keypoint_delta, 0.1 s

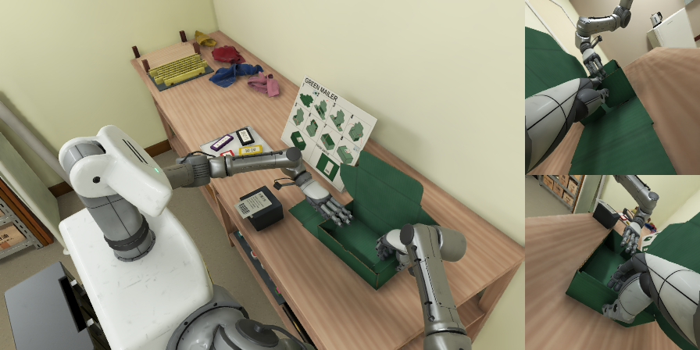R 252 961 618, -3 100 5, -57 -6 82, 33, tips 14 25 134, 24 73 134, 6 76 134, -11 74 132. L 84 1008 827, 21 92 -33, -59 39 70, 40, tips 30 -104 102, 29 -154 106, 5 -166 110, -22 -152 110. Base. Camera 1016, -9 68 73, 99 13 0

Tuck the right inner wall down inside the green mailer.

R500509502492497508514502477t500512498i500496500m500498500r500499500 L502505500496498498492504504t501498498i501500500m500500500r499503502 B500500500
